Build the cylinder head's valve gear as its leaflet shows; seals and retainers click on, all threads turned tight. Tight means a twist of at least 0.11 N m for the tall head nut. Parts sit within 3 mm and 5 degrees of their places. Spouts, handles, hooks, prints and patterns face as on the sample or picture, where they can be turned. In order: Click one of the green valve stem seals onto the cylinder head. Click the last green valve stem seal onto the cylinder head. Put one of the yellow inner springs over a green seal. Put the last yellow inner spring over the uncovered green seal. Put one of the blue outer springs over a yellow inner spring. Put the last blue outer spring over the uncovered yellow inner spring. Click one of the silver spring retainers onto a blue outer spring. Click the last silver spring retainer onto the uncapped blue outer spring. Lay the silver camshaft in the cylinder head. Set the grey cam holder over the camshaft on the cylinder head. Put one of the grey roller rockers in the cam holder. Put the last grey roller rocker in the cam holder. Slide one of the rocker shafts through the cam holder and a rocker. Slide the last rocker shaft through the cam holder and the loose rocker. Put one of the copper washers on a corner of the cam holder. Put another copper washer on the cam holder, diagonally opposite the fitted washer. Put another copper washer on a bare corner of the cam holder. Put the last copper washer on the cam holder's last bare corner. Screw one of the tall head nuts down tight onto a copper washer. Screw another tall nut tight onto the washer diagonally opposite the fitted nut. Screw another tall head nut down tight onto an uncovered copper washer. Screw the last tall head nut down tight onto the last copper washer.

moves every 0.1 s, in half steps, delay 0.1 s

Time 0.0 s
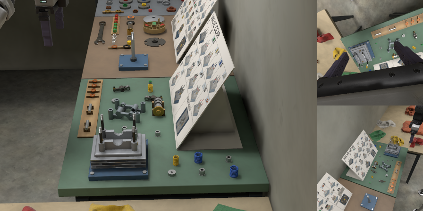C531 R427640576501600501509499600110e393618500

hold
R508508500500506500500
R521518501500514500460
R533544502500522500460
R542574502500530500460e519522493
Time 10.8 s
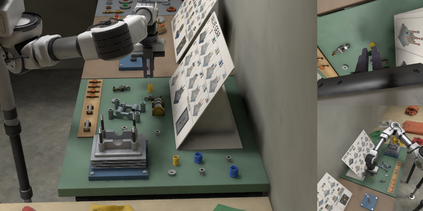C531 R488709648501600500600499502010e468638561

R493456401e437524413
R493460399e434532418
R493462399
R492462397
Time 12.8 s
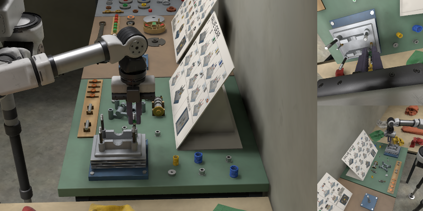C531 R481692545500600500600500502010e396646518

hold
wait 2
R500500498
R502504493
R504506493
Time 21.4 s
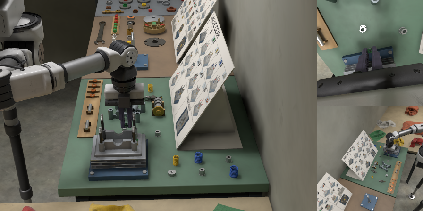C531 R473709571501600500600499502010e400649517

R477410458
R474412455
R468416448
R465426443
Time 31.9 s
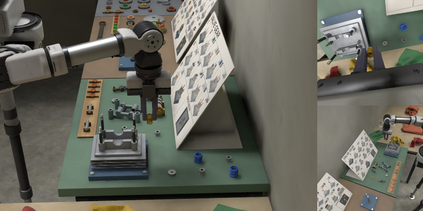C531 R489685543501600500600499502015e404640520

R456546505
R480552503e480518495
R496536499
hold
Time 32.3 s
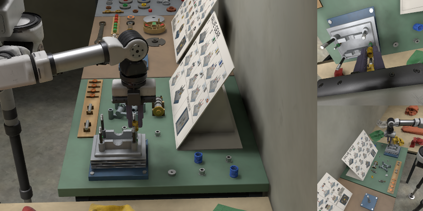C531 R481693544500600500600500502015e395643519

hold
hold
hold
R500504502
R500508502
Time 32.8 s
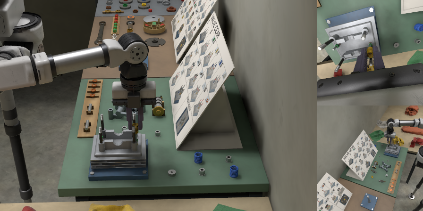C531 R482694544500600500600500502015e395643519

R500510500
R500510500
R500510500
R500512500
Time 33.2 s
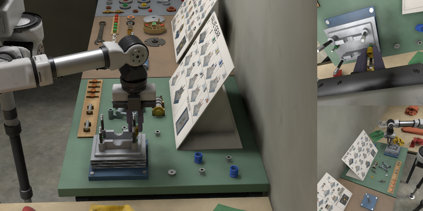C531 R482696544500600500600500502015e395644519

R500512500
R500512500
R500512500
R500512500
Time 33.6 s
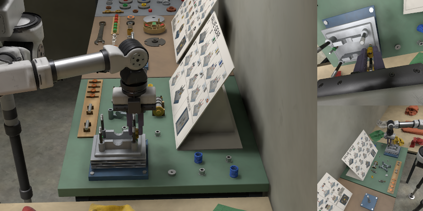C531 R482698544500600500600500502015e395645518

R500510500
R500510500
R500510500
R500512500
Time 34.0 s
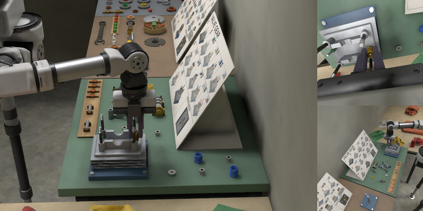C531 R482701544500600500600500502015e395646518

R500512500
R500512500
R500512500
R500508500
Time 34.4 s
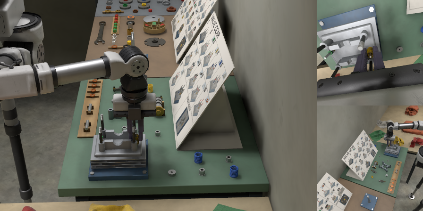C531 R482703544500600500600500502015e395647518

R500504500
hold
hold
R500500500500500500510
R500500500500500500506
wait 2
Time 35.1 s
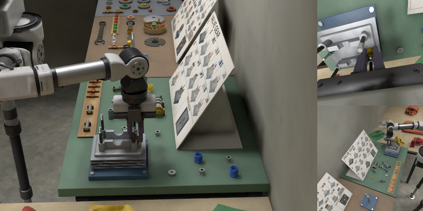C531 R482704544500600500600500502015e395648518

hold
hold
R500496500
R500474500
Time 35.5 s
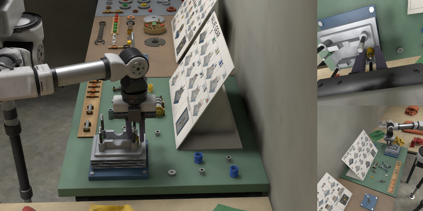C531 R482704544500600500600500502021e395648518

R500448500
R501422506
R504408516500500500509
R505416544
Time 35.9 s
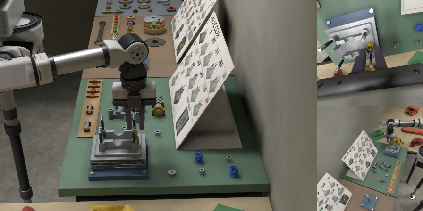C531 R482692545501600500600499502021e395643519

R507436575
R508464597
R510486607
R509502609e563490511
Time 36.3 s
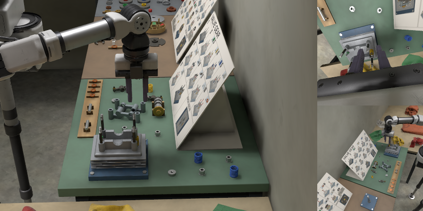C531 R483680561500600500600500502030e401635522

R509512609e572508507
R509520609e575506512
R511524609e577498520
R510528607e590518521
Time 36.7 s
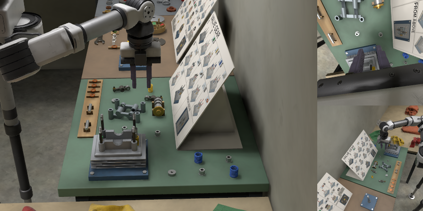C531 R485683584500600500600500502030e415634524

R510532605e593522524
R509536603
R508538603
R509540601e594530544
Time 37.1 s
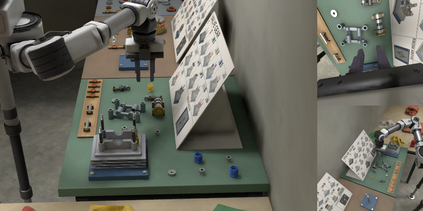C531 R487689603500600500600500502030e434636530

R509544601e595538550
R510548598e587526558
R508548597
R507552593
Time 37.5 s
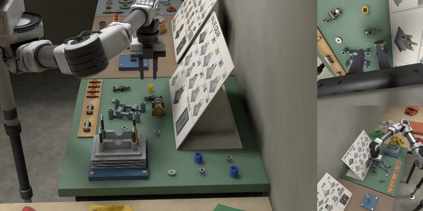C531 R489699627500600500600500502030e453640542

R508556587
R506554566
R504546542
R501526518
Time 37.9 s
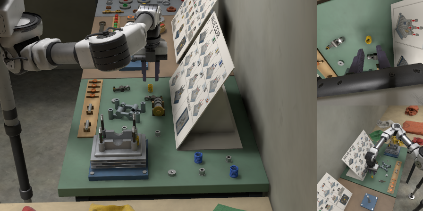C531 R490711643500600500600500502030e467643555

R501508506
R500500500
hold
R500502500
R500512500
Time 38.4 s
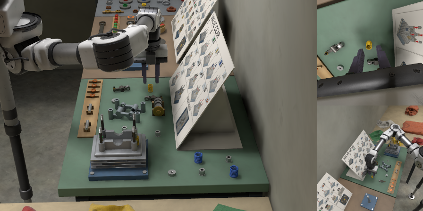C531 R491713645500600500600500502030e469645557

R498524500
R496532501
R496530501
R498518500
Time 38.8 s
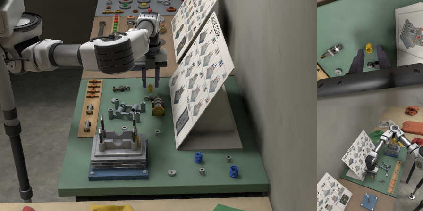C531 R490717645500600500600500502030e469647558

hold
hold
R500500500500500500470
hold
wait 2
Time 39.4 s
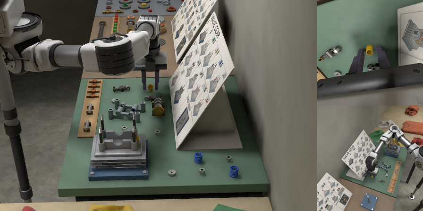C531 R490720645500600500600500502026e470648558

hold
hold
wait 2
R494480485
R488460468
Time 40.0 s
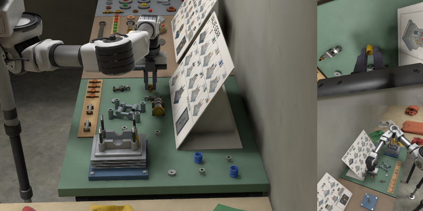C531 R490719645500600500600500502015e470648558

R481446443
R474442422
R471444410
R468446407
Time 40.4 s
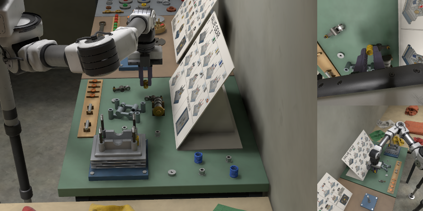C531 R486708632501600501600499502015e460643547

R468450405
R467452403
R469454403
R469456403
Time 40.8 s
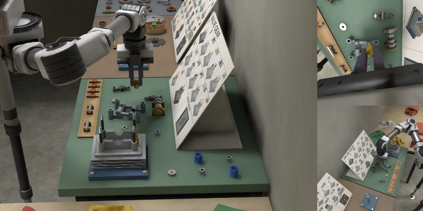C531 R479697612501600501600499502015e440640532

R467458401
R467458401
R469460401
R468462399
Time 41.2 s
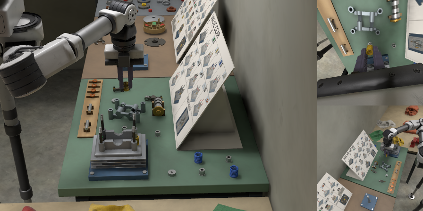C531 R472688591501600500600499502015e418642522

R468464399e390496489
R468464399e390484499
R468466397e391474509
R467470395e400482513
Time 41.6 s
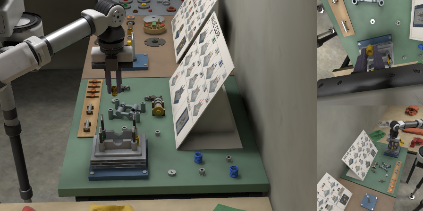C531 R465681569501600500600499502015e395643519

R465480395e404480520
R467496401e420494518
R477538434
R490576469
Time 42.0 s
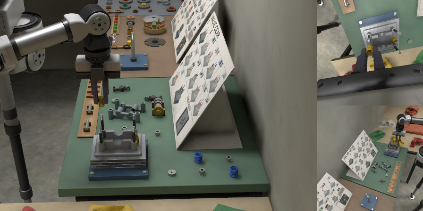C531 R458678548501600500600499502015e375640522

R498584492
R500564498
R500534500
R500512502
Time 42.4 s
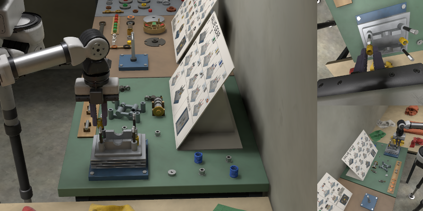C531 R457693546500600500600500502015e372648521

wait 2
R500500500
R500502500
R500506498
R500508500
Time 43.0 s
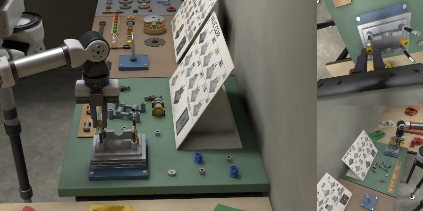C531 R457694546500600500600500502015e372649521

R500510500
R500512500
R500512500
R500510500
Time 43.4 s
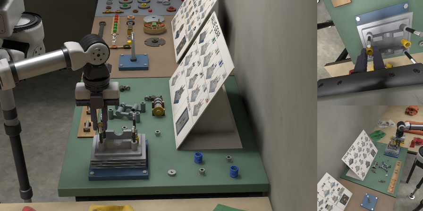C531 R457696546500600500600500502015e372650520

R500510500
R500512500
R500512500
R500512500
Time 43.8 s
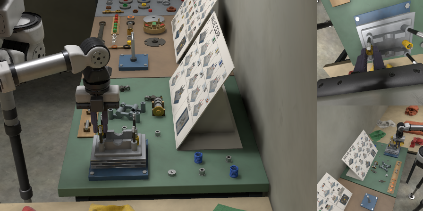C531 R458698546500600500600500502015e372651520

R500510500
R500510500
R500512500
R500512500
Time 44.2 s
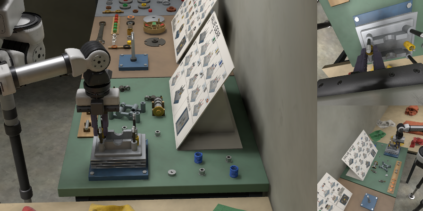C531 R458700546500600500600500502015e372652520

R500512500
R500510500
R500510500
hold
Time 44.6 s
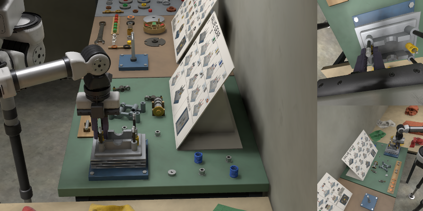C531 R458703546500600500600500502015e371653520

hold
R500500500
hold
R500500500500500500510
R500500500500500500506
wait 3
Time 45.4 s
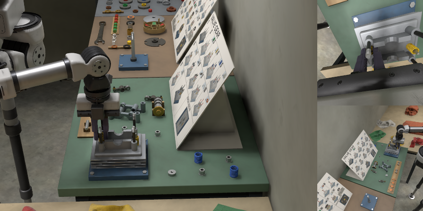C531 R458704546500600500600500502015e371654520

hold
R500496500
R500476500
R502450500
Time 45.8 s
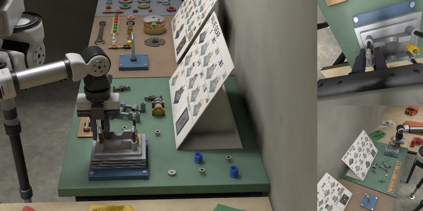C531 R458704546500600500600500502021e371654520

R516426500500494500500
R535416499500488500516
R564422498500484500500
R584438497500484500500
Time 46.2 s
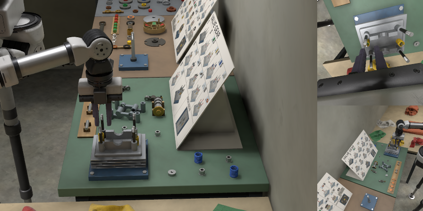C531 R461690546501600500600499506021e376647520

R598456496500484500500
R604470496500482500500e604474503
R609484497500482500500
R611496497498482499500
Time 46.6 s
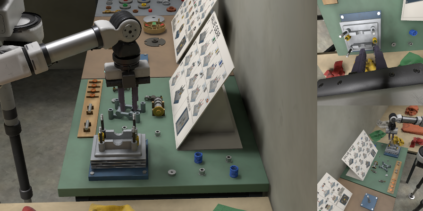C531 R477680546500600500599500517021e396641519

R609512497498484499500
R606526496500484498500
R600542495500482498500
R594558497500482498500
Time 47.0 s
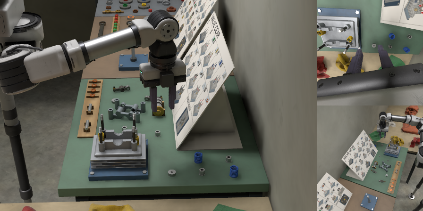C531 R503681545500600500595500530037e417641522

R580574498500482498500
R565588498500482500500
R548598496498482499500
R532602498498484499500
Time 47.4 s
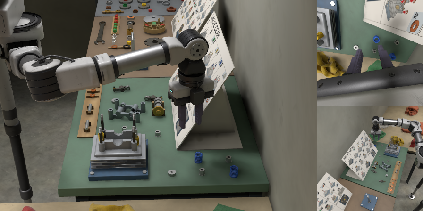C531 R518692545500600500591500541037e432649525

R516588498500486498500
R506566500500490500500
R502534500
R500512500500498498500
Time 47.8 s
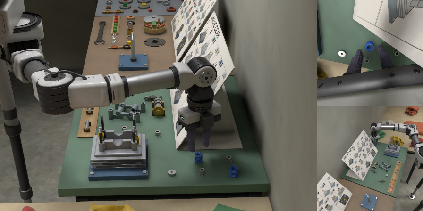C531 R524713545500600500586500551037e436658526

hold
hold
R500510500
R498522500
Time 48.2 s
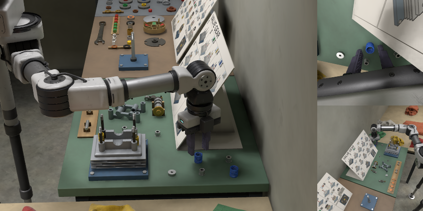C531 R524714545501600500585499552037e436659525

R498526500
R498524500
R498516500
R500506500
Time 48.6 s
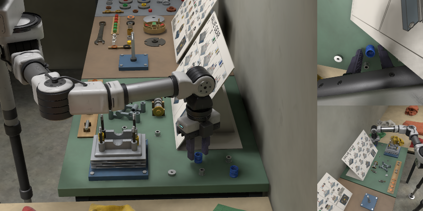C531 R524719545501600500585499552037e435661525

hold
R500498500500500502463
hold
R500500500500500500500
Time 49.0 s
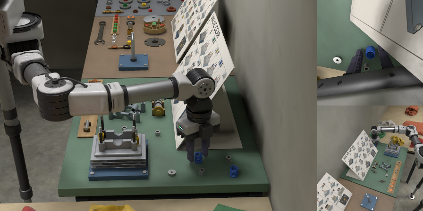C531 R524720545500600500585500552037e436661525

hold
hold
hold
hold
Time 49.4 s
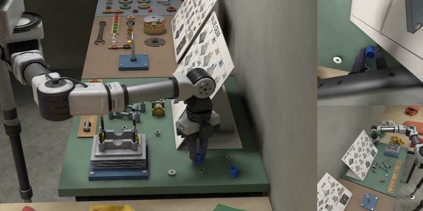C531 R524720545500600500585500552022e436661525

hold
R498476500500504500500
R494448500500510500500
R477422500500518500500
R456410499500524500500
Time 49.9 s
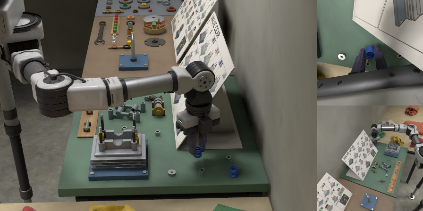C531 R524715545501600500587500549022e435659525

R437410497500526500500
R425418498500528500500
R415428499500528502500
R409434498502528501500
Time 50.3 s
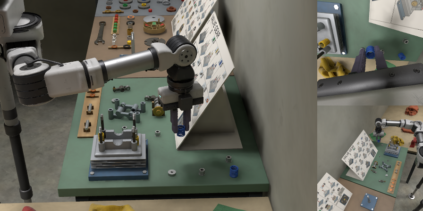C531 R510695545501600499595499530022e424649522

R402444498502528501500
R401458498500528502500
R409492498500526502500
R424524501500522500500
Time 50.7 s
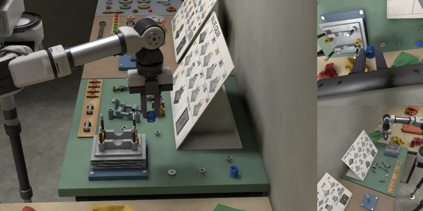C531 R490684544501600499599499511022e406642520

R454548499502514500500
R482552501
R498536500
hold
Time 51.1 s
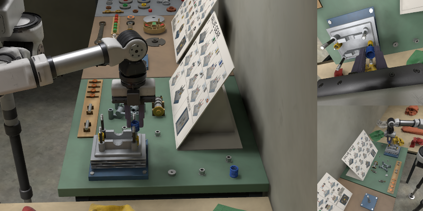C531 R481693544501600500600499502022e395645518

hold
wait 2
R500502500
R500506500
R500510500
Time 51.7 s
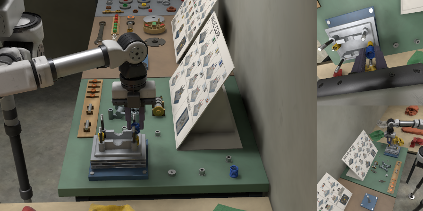C531 R482694544501600500600499502022e395646518

R500510500
R500510500
R500510500
R500512500
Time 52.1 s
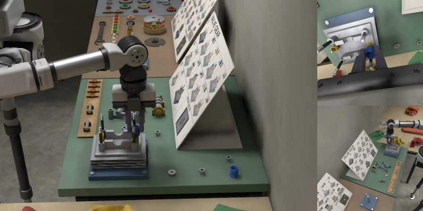C531 R482696544501600500600499502022e395647518

R500512500
R500512500
R500510500
R500510500
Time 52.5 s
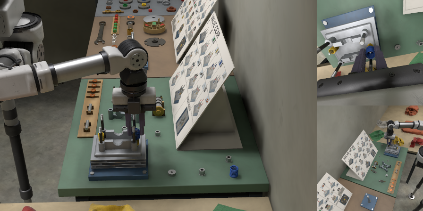C531 R482699544501600500600499502022e395648517

R500512500
R500512500
R500512500
R500510500
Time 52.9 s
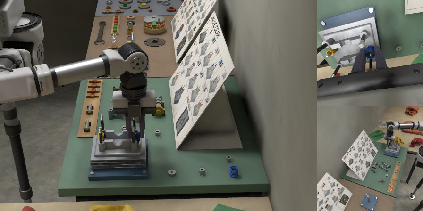C531 R482701544501600500600499502022e395650517

R500512500
R500512500
R500510500
R500506500
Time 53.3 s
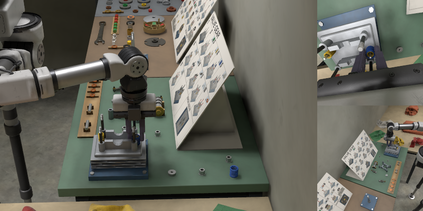C531 R482704544501600500600499502022e395651517

hold
hold
R500500500500500500510
R500500500500500500506
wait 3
